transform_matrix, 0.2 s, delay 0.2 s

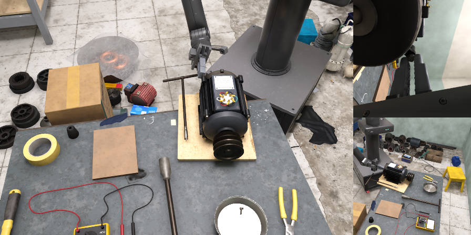R 510 -98 158, 82 57 0, -14 20 97, 9. Camera 1180 293 871, -50 -38 -78, -59 81 -1
matrix: -0.552 -0.139 0.822 0.510 0.797 0.202 0.569 -0.098 -0.245 0.970 0.000 0.158; gripper: 0.009

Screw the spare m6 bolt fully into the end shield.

matrix: -0.535 -0.193 0.822 0.510 0.774 0.278 0.569 -0.098 -0.339 0.941 0.001 0.159; gripper: 0.013
